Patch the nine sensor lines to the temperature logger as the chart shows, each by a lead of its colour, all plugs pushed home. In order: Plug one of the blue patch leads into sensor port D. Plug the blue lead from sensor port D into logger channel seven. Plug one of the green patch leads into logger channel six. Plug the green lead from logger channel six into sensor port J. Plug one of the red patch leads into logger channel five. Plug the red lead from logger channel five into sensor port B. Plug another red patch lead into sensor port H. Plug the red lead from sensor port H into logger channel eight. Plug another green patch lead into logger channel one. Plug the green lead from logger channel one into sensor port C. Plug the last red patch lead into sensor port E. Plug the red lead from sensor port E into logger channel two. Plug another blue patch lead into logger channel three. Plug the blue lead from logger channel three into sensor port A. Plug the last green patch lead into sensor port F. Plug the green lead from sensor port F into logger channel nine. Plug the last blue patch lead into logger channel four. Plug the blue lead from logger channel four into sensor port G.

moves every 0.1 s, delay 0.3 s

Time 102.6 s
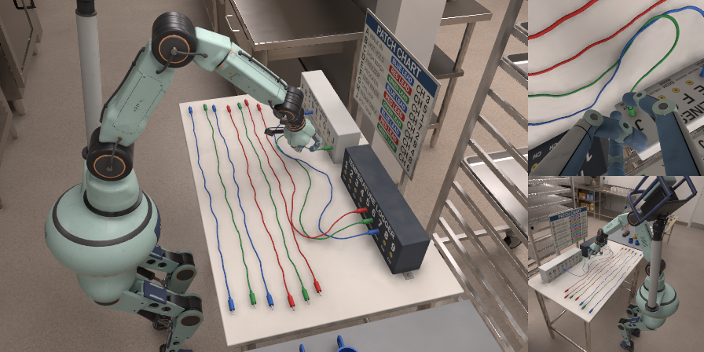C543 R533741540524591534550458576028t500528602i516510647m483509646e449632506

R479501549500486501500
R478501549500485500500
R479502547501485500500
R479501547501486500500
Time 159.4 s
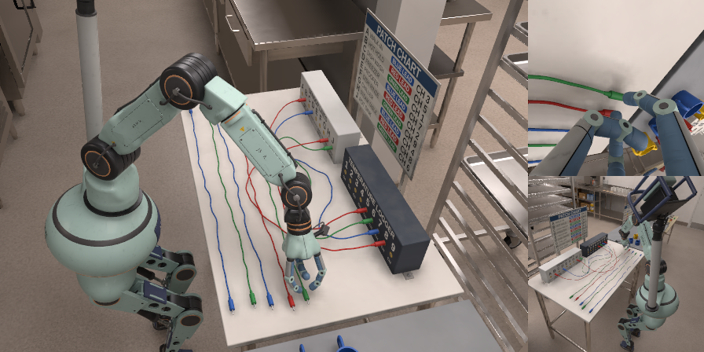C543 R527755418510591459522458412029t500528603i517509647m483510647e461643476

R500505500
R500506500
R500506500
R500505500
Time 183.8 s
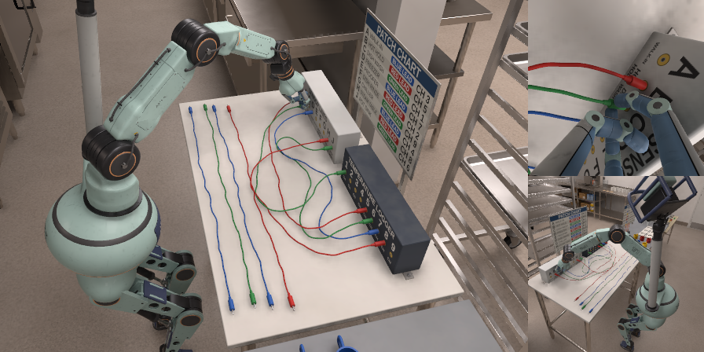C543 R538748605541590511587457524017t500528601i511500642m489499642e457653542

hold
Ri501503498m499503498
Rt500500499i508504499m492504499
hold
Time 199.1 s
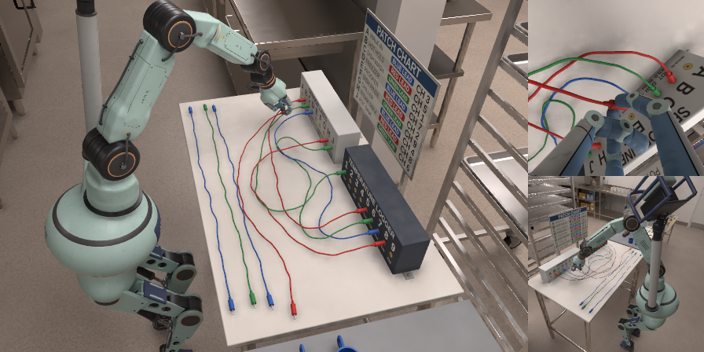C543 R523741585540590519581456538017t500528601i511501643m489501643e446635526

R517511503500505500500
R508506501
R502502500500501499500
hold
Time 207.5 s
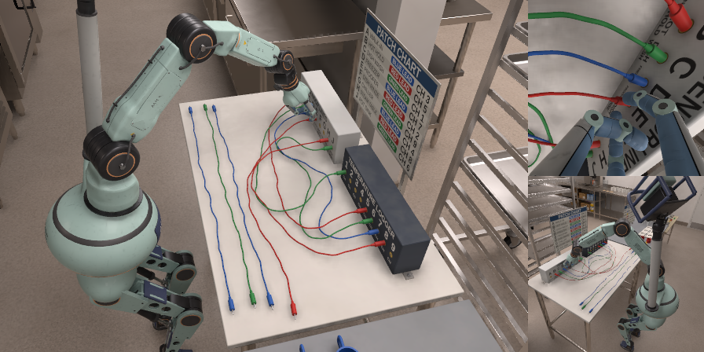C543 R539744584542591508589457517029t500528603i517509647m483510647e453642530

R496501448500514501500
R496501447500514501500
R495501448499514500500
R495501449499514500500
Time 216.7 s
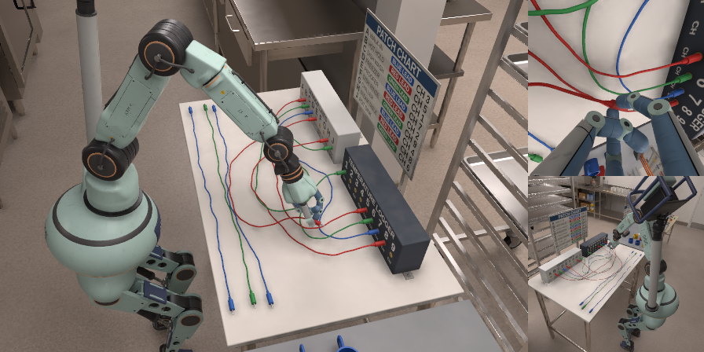C543 R537744468540590484584457468017t500528601i510503643m489501643e448630492

R511496537500481500500
R511496538500481500500
R511496538501481500500
R512498537501481500500
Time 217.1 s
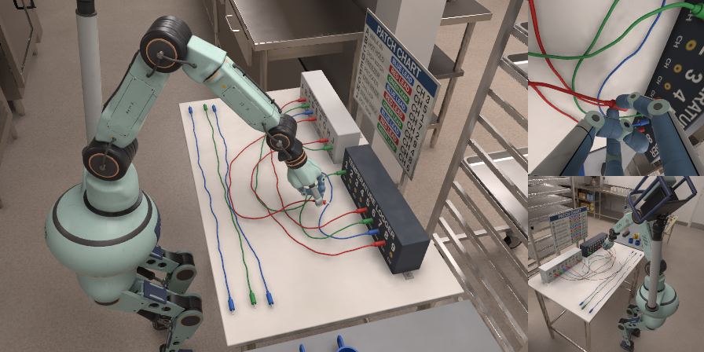C543 R542742484543590496590457492017t500528601i510503643m489501643e448630495

R517504531500483500500
R522510523500486500500
R521512515501490500500
R516511507501494499500
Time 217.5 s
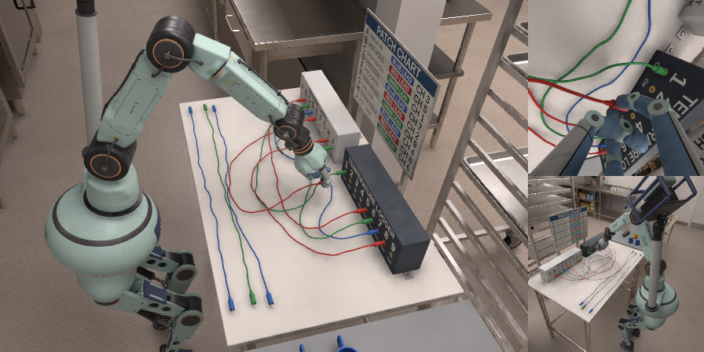C543 R548742500542590508589457517017t500528601i510503643m489501643e452633498

R508506502500497499500
R502502500
hold
hold
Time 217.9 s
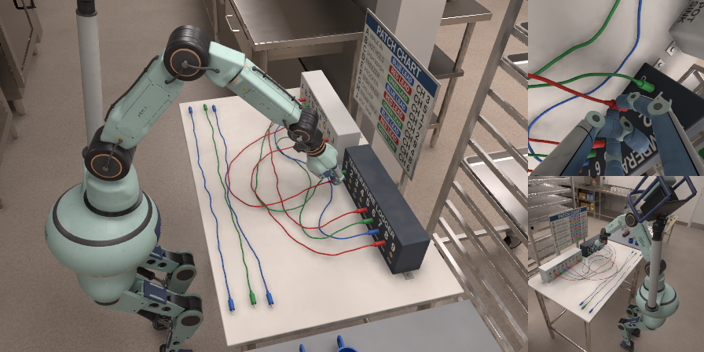C543 R555746505541590512586457526017t500528601i510503643m489501643e459638498

R504503501500499500500
R509506502500498501500
R510505502
R508503502
R506501502
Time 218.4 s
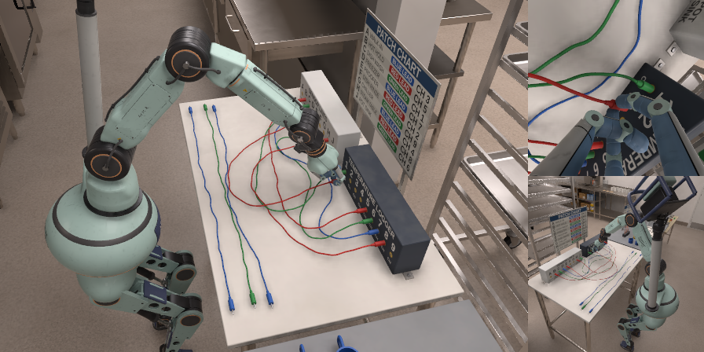C543 R556747505541590513586457527017t500528601i510503643m489501643e461640498

R506499502500500500500
R506500501
R506500501
R507500502
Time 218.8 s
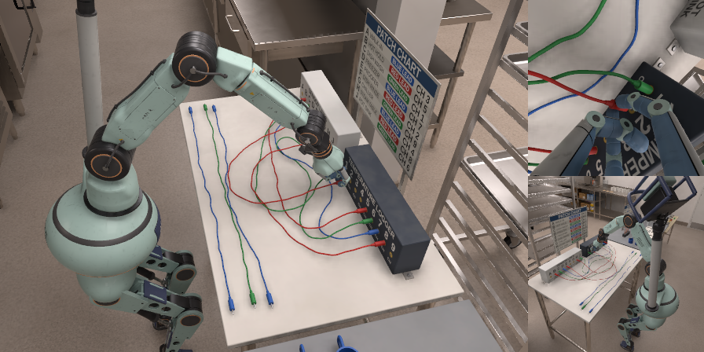C543 R560748506540591513586458528017t500528601i510503643m489501643e463642498

R506500502
R505500501
hold
R501500500
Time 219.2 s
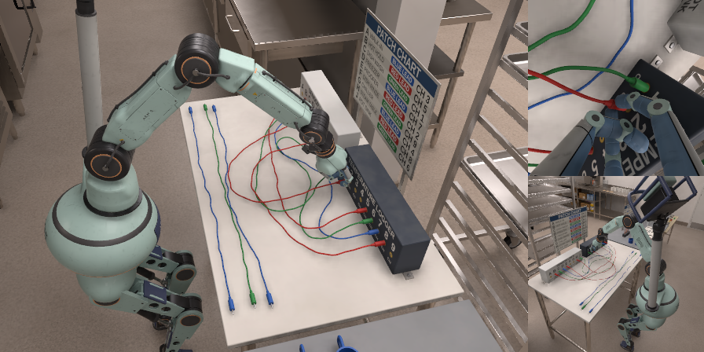C543 R562748506540591513586458528017t500528601i510501642m489498642e464643499

R499500499
hold
hold
Rt500500499i500503498m500503498
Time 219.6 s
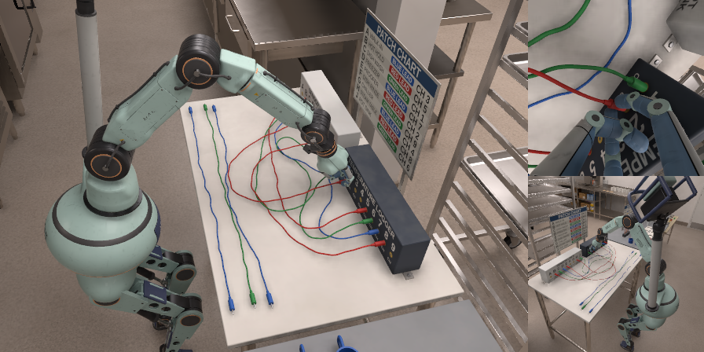C543 R562748506540591513586458528017t500528601i510502642m489499642e464643499

Ri508504499m492504499
Rt500500501m492504499
Ri508504498m492504498
Ri505505503m495506503
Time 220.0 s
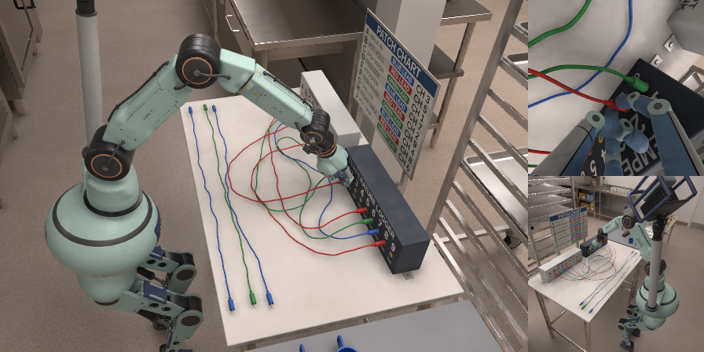C543 R562748506540591513586458528018t500528600i511503642m488500642e464643498

Rt500500501i501503504m500505504
Rt500500501i497501503m504503503
Ri497500503m503502503
hold
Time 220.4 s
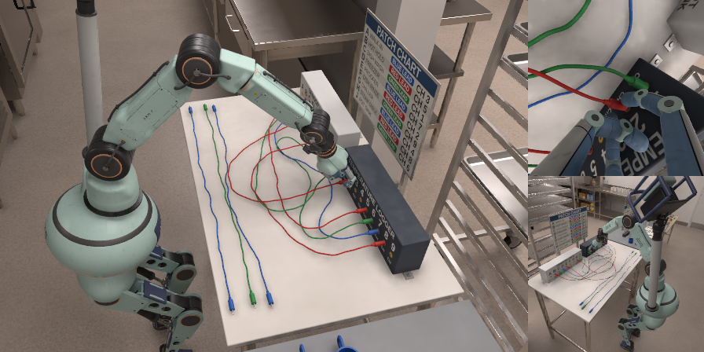C543 R562748506540591513586458528031t500528601i519508642m480506642e464643498

hold
Rm501501501
hold
R499500500
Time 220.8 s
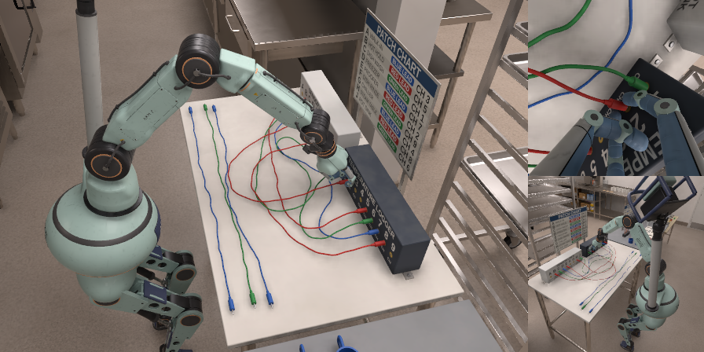C543 R562748506540591513586458528029t500528602i517509646m483509646e464643498

R495501499499502500500i500501500
R490501498499504500500
R489501498500505500500
R491501498500504500500
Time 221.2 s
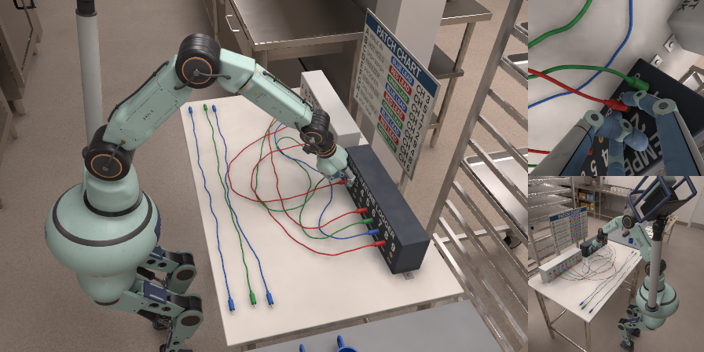C543 R561748506540591512587458527028t500528602i517509646m483510646e464642499

R495501499
hold
hold
hold
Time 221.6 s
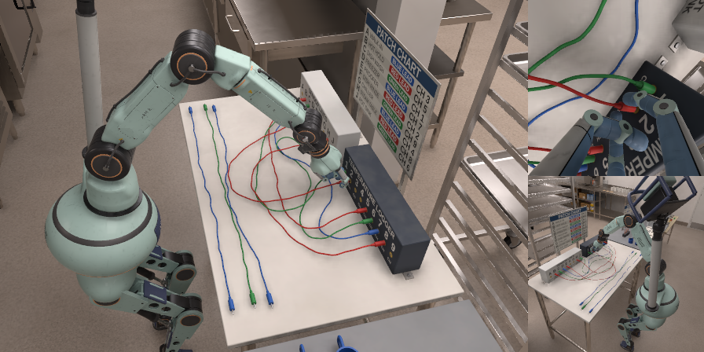C543 R557749505541591510588458522029t500528602i517510646m484510646e461640499

Ri492495501m508495501
hold
Ri492495500m509495500
Ri493496498m507496498
Ri490496497m511495496
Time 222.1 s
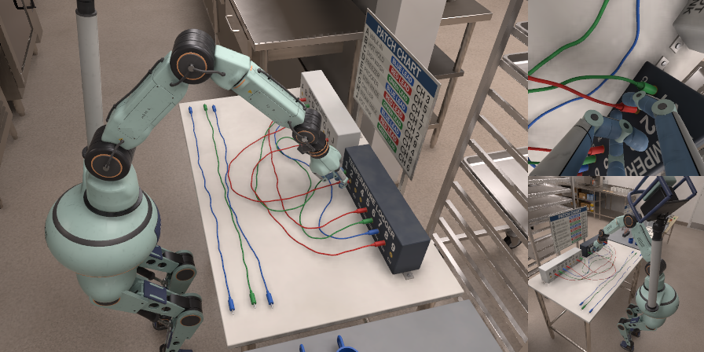C543 R557749505541591510588458522022t500528602i513507648m487507648e461640499

Ri488495495m512495494
Ri486495494m514496493
Ri485496493m515497492
Ri484497492m516498491
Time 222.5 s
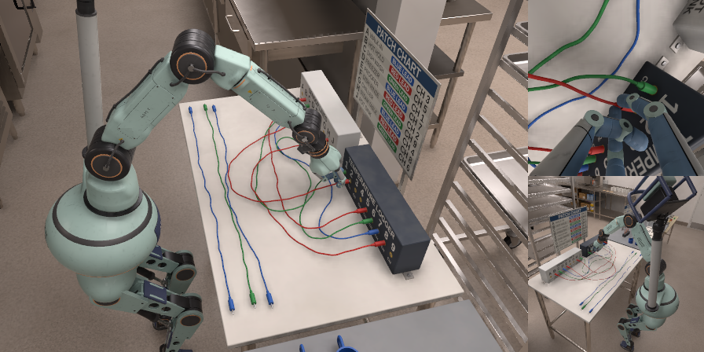C543 R557749505541591510588458522016t500528602i509504648m491503648e461640499

Ri483498491m517500491
hold
hold
R501499500
R502498500500501500500
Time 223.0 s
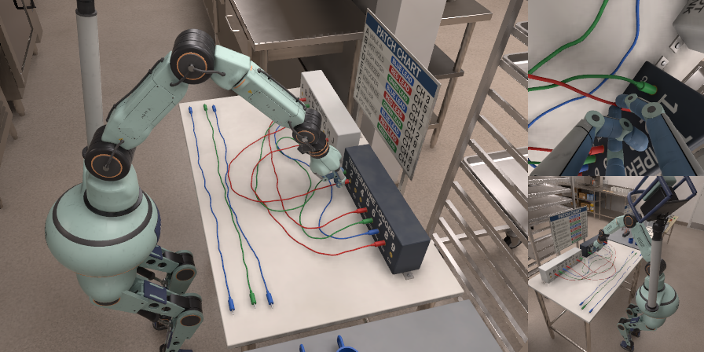C543 R557749505541591510588458522015t500528602i508504648m492503647e461640499

R504498501
R506498502500500500500t500500499i499501499m502501500
R508499502i498503499m503504500
R509499502t500500501i497506498m505508500
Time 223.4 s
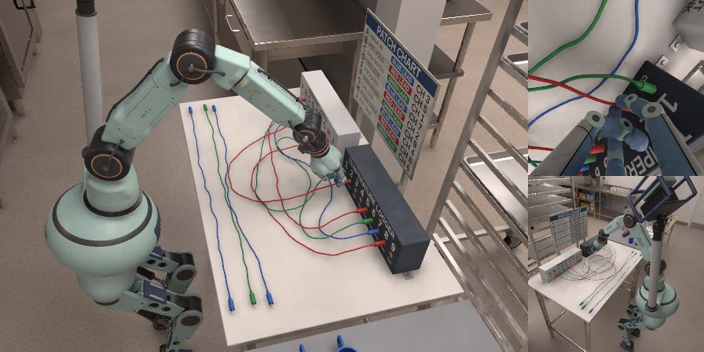C543 R557748505541591509588458522014t500528602i508502647m491502646e461640499

R509499502t500500501i494510498m507512500
R509500502i493513499m506513501
R508500502i493512501m504514502
hold
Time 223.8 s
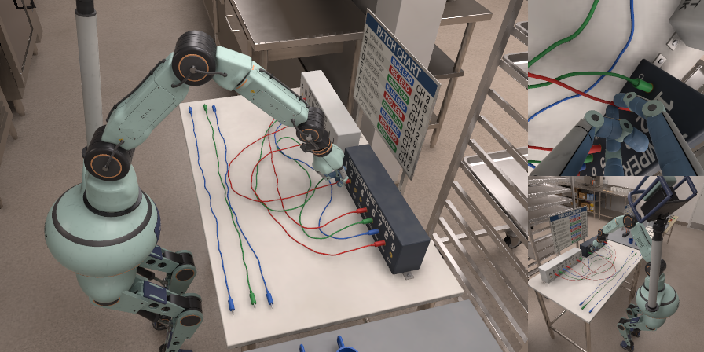C543 R559748505540591510588459522015t500529602i510500645m492499645e463642499

hold
hold
Rt500499498i508505500m492505500
Rt500499499
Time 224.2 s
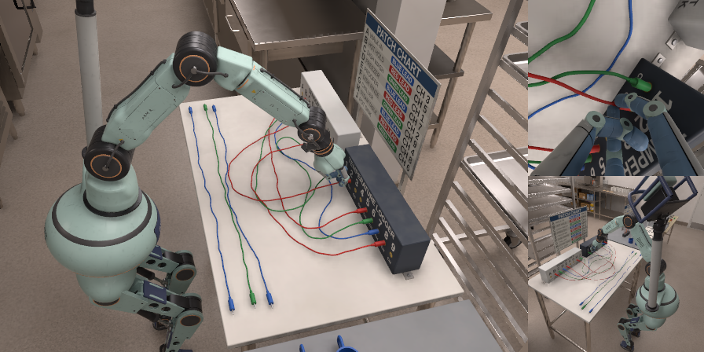C543 R560748506540591510588459522015t500529602i509501646m491501647e463642499

Ri508505500m493505500
Rt500500501i508505499m493506499
Ri503503500m497504500
Ri501503501m499504501
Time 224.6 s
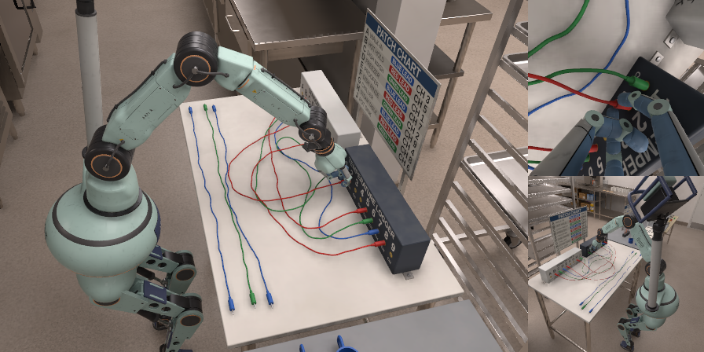C543 R561748506541591510588458522024t500528601i515505646m485504646e463642499

Ri498502502m501502501
Ri498501501
Rm501500500
hold
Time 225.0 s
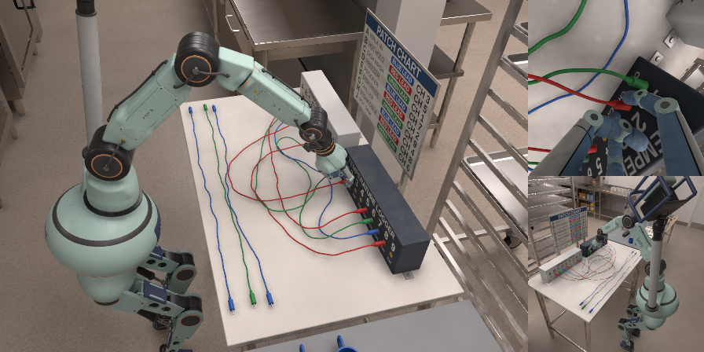C543 R561748506541591510588458522030t500528602i518509646m482509647e463642499

hold
R495492499500502500500
R488484496500504500500
R481480489500508500500
R476482480500512500500
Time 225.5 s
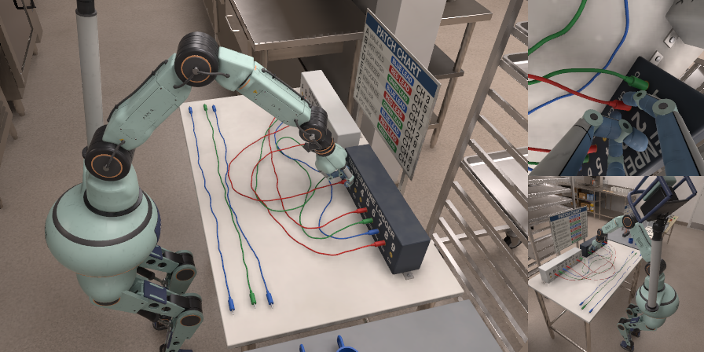C543 R561748506541591509588458522028t500528602i517509647m483509647e462641499

R476489471500516500500
R477498465500518501500
R477502461500519501500
R477502461500519501500
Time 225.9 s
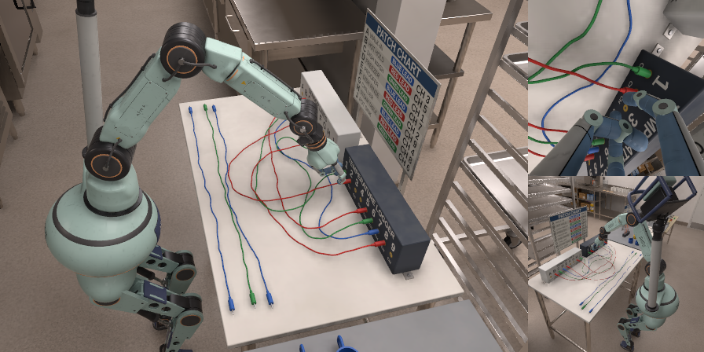C543 R552740499543590504590457509028t500528602i517509647m483509647e453633498

R477501461500519500500
R478502461499519500500
R478502461499519500500
R478502461500519500500
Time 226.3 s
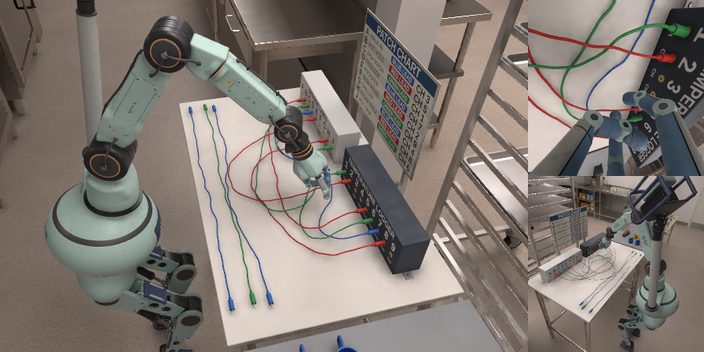C543 R542740482541591492589458482028t500528602i517509647m483509647e447630495

R477502461500519501500
R477502460499519501500
R477502460499519501500
R477502461500519500500
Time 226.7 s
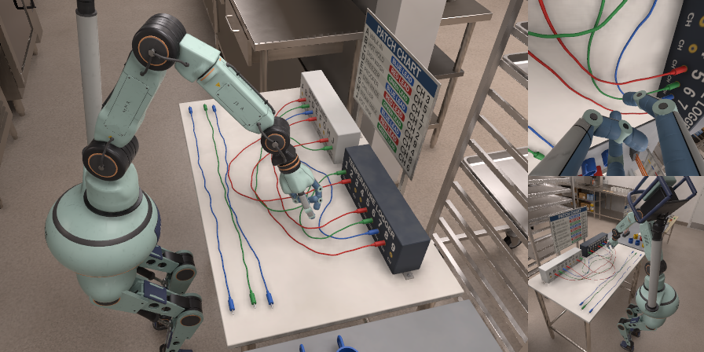C543 R532741465538591481580458458028t500528602i517509647m483509647e443628492

R478502461500519500500
R479501462499519500500
R478501461499519501500
R478502461499519501500
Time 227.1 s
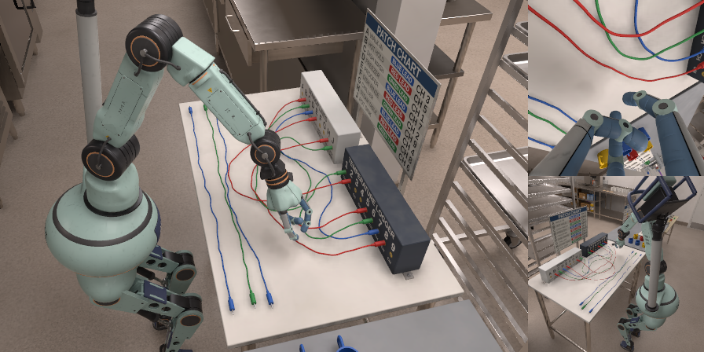C543 R521742447531591471565458436028t500528602i517509647m483509647e442627489

R478503461500518500500
R480505463500518500500m501501500
R485513468499517500500
R491522475499513500500
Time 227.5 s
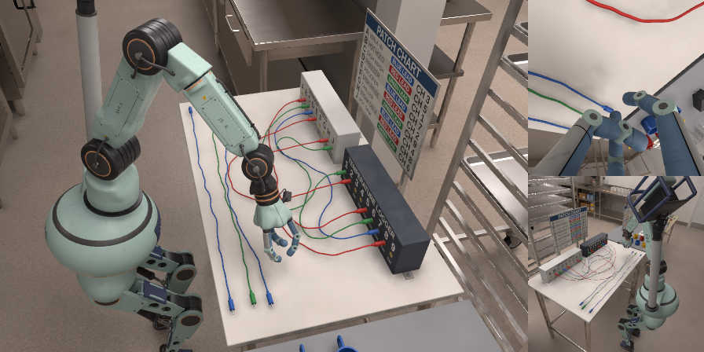C543 R511743430521591463544458421028t500528602i517509647m483509647e442628484

R497523484499509500500
R500518491499505500500
R501510497500502500500
hold
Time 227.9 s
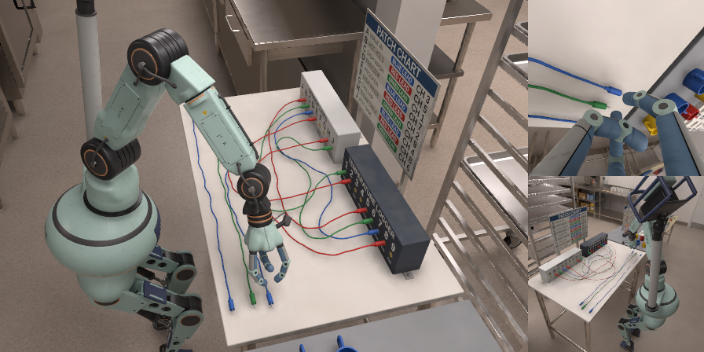C543 R505750417512591460525458413028t500528602i517509647m484510647e448632478

hold
hold
hold
R500502500
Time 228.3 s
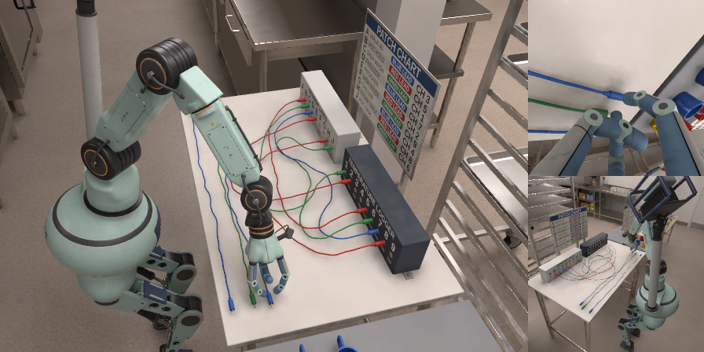C543 R505753416511591459522458412028t500528602i517509647m484510647e450634477

R499505501
R499506501
R500506500
R500506500
R500506500
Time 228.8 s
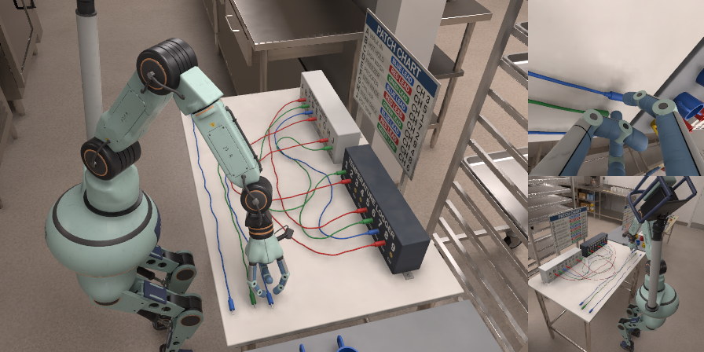C543 R505755416511591459522458412028t500528602i517509647m484510647e451634476

R500505500499500501500
R500505500
R500504500500500500500
R500503500
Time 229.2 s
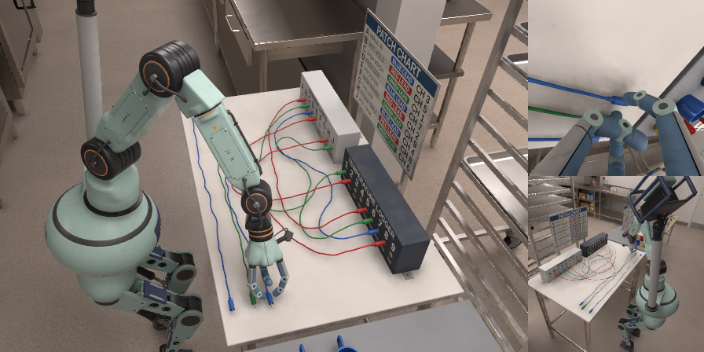C543 R505757416510591459522458412028t500528602i517509647m484510647e452635476

R500503500
R500503500
R500502500
R499502500
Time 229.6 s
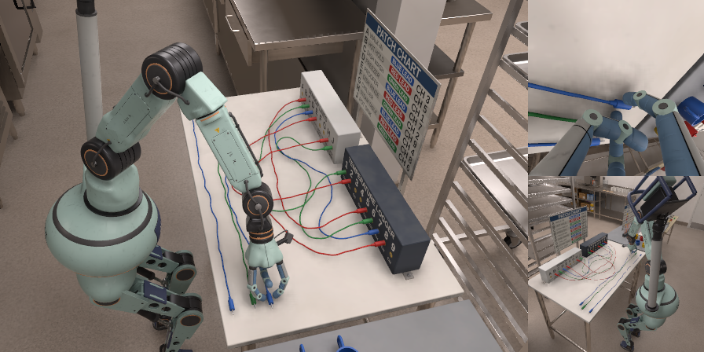C543 R505759416510591459523458412028t500528602i517509647m484510647e453636475

R500500500
Rm499499500
hold
hold
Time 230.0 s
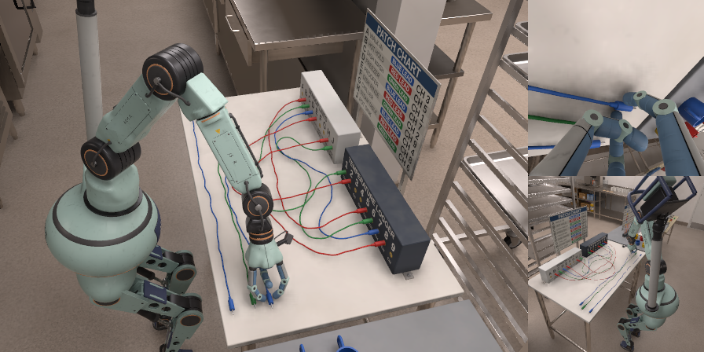C543 R505760416510590459523457412028t500528602i517510647m484510647e453636475

hold
hold
hold
R499499500
hold
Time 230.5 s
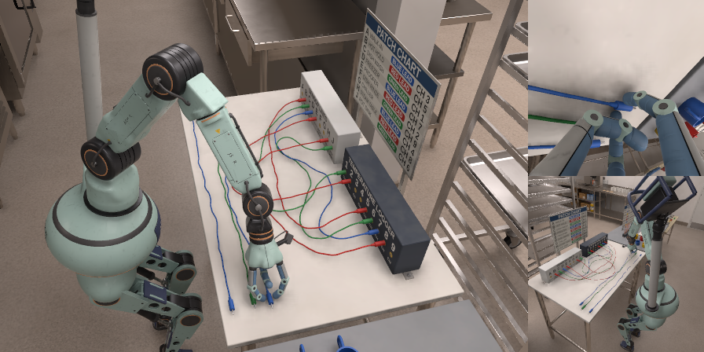C543 R505759416510591459523458412028t500528602i517510647m483509647e453636475

hold
hold
Ri487493495m513493495
Ri484491491m516491491
Ri484491490m516491490
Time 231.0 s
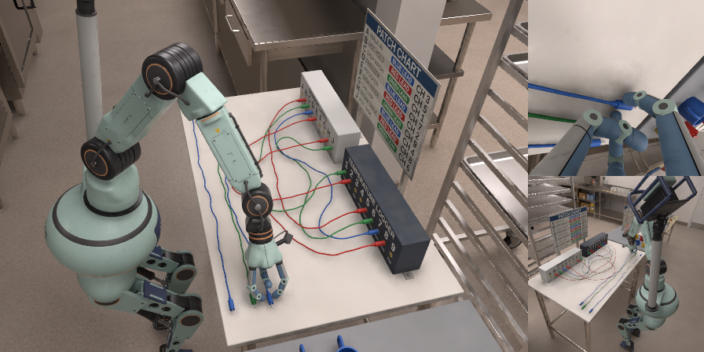C543 R504759416510591459523458412028t500528602i517510647m483509647e453636475

Ri484492490m516493490
Ri483495489m518496489
Ri482498489m519498489
Rt500500499
